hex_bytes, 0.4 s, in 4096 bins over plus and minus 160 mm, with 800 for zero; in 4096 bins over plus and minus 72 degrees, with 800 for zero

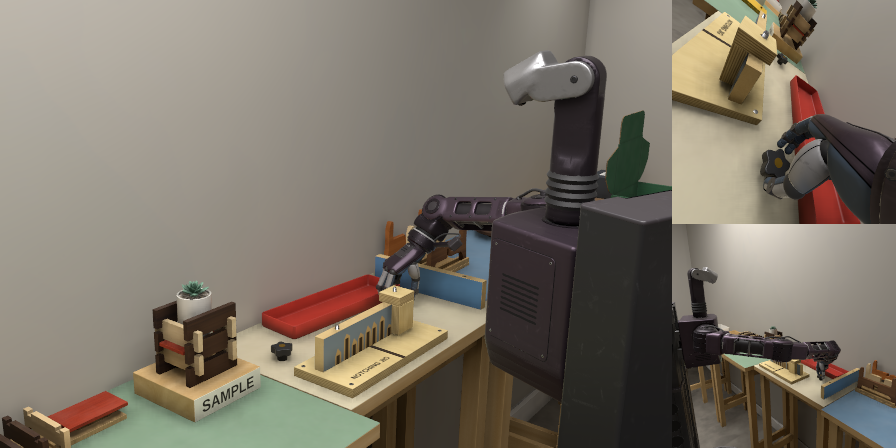R 142 612 1563, 0 100 0, -92 0 -38, 41, tips 13 13 105, 20 66 106, 5 66 105, -8 34 55, -18 32 50. Base. Camera 641, 0 28 96, 100 -1 0

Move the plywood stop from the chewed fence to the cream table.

92D88C5587C071077C2CF7FD75A8008008A98008008A77FF800800800800800800800800800
